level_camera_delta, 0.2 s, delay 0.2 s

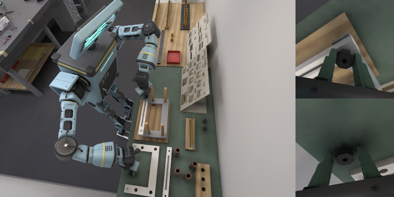R -212 1065 116, -12 94 -32, 94 0 -34, 44. L -103 943 597, 0 100 0, 79 0 62, 29. Base. Camera 1084, -8 85 52, 100 9 0

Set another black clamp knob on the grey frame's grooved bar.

R500502499500500500460 L500500500500500500471 B500500500
